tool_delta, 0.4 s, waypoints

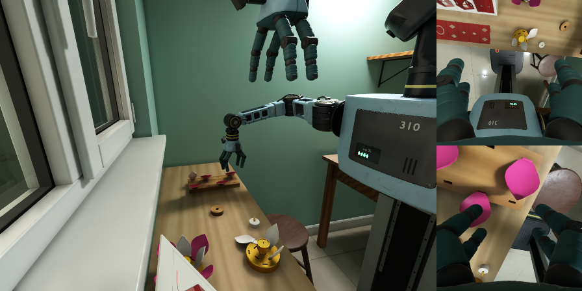R 61 388 904, 0 100 -1, 86 0 52, 67, tips 19 -42 131, 19 41 131, -19 41 131, -19 -41 131. L 110 -13 391, 0 100 0, -29 0 96, 112, tips 19 66 131, 19 -66 131, -19 -66 131, -19 66 131. Base. Camera 498, -1 30 95, 100 3 0

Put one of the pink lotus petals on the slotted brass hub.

R531518499500501537501t500500500i500501500m500500500r500500500 L500500500500500500500
